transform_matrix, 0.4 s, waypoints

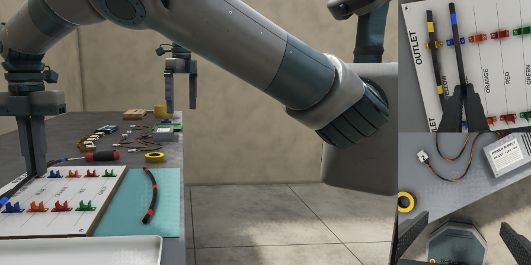R 603 13 148, 0 0 -100, 0 -100 0, 128. L 634 518 63, 0 0 -100, -83 -56 1, 9. Camera 40 837 263, 50 -84 -20, -86 -51 0
right matrix: 1.000 -0.001 -0.001 0.603 -0.001 -1.000 -0.002 0.013 -0.001 0.002 -1.000 0.148; gripper: 0.128
left matrix: 0.560 -0.828 -0.004 0.634 -0.828 -0.560 -0.004 0.518 0.002 0.005 -1.000 0.063; gripper: 0.009

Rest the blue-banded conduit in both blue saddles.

right matrix: 1.000 -0.001 -0.001 0.602 -0.001 -1.000 -0.001 0.013 -0.001 0.001 -1.000 0.148
left matrix: 0.560 -0.828 0.001 0.637 -0.828 -0.560 -0.001 0.520 0.001 0.000 -1.000 0.056; gripper: 0.000
